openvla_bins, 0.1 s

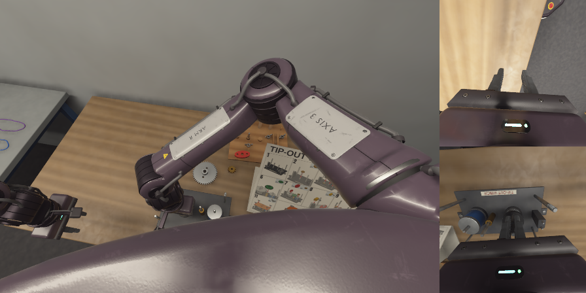R -132 214 645, 0 50 87, -99 -12 7, 7. L -449 239 614, 0 50 87, -9 86 -49, 39. Base. Head -10 60. Camera 1615, 0 -50 -87

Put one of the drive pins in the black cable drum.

128 129 130 128 128 128 0 128 128 128 128 128 128 90 128 128 128 128 128
